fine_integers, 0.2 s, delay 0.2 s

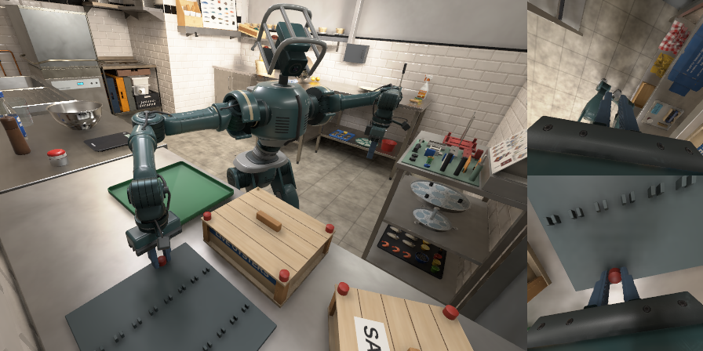R 358 -612 26, 1 0 -100, 25 -97 0, 21. L 380 202 166, 0 0 -100, 43 -90 0, 14. Base. Camera 827 -663 543, -69 52 -51, 57 82 8
35785,-61217,2563,31160,3899,150,2080,37987,20219,16612,30604,7005,60,1369,0,0,0

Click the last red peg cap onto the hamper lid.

35469,-59895,9141,31139,3883,148,0,37979,20235,16614,30602,7004,62,1368,3,1,2
